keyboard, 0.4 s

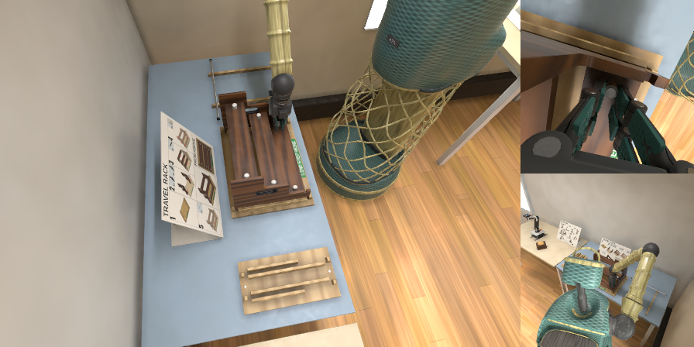R 79 988 808, -1 100 0, 99 0 17, 16. Base. Camera 1059, 0 87 49, 100 0 0

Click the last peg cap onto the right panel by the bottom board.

> d1 f6 x10
